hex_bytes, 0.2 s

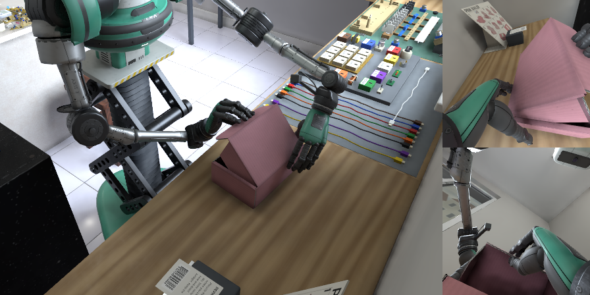R 89 618 823, 86 -17 -49, -13 -98 11, 3, tips 16 35 124, 23 52 126, 5 55 125, -14 55 123, -28 53 110. L 221 712 784, -31 95 10, 22 -3 98, 96, tips 15 12 123, 20 -107 124, 4 -107 125, -13 -107 122, -28 -104 102. Base. Camera 1535, 1 67 75, 100 -2 0

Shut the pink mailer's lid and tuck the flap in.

7F679B7F79BC7FA83FFF680080080080080080080080080080080080080080080080080080080080080012B80080080080280C806800800800800800800800800800800800800
